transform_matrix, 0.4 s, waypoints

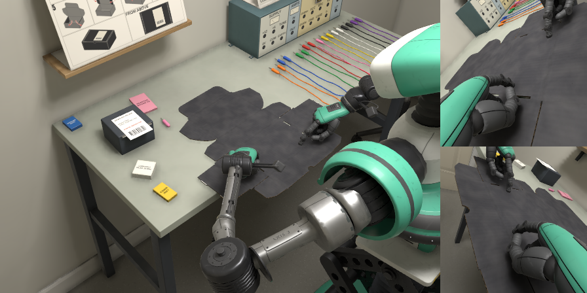R 379 -133 848, -1 20 -98, 65 74 15, 0, tips 33 78 94, 29 110 121, 5 40 64, -10 37 59, -22 37 55. L 427 126 848, 3 -18 -98, -64 75 -16, 0, tips 33 -78 95, 29 -110 121, 5 -40 64, -10 -38 59, -22 -37 55. Base. Camera -211 848 1862, 53 -50 -68, -69 -73 0
right matrix: -0.758 0.652 -0.009 0.379 0.637 0.743 0.204 -0.133 0.140 0.149 -0.979 0.848; gripper: 0.000; thumb: 0.033 0.078 0.094; index: 0.029 0.110 0.121; middle: 0.005 0.040 0.064; ring: -0.010 0.037 0.059; little: -0.022 0.037 0.055
left matrix: -0.769 -0.639 0.034 0.427 -0.633 0.752 -0.183 0.126 0.091 -0.162 -0.983 0.848; gripper: 0.000; thumb: 0.033 -0.078 0.095; index: 0.029 -0.110 0.121; middle: 0.005 -0.040 0.064; ring: -0.010 -0.038 0.059; little: -0.022 -0.037 0.055
base: 0.000 0.000 0.000

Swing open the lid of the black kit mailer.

right matrix: -0.772 0.634 -0.034 0.372 0.619 0.763 0.184 -0.138 0.143 0.121 -0.982 0.857; thumb: 0.033 0.078 0.095; index: 0.028 0.090 0.126; ring: -0.010 0.037 0.058
left matrix: -0.771 -0.635 0.048 0.433 -0.629 0.747 -0.217 0.138 0.102 -0.198 -0.975 0.870; index: 0.027 -0.094 0.125
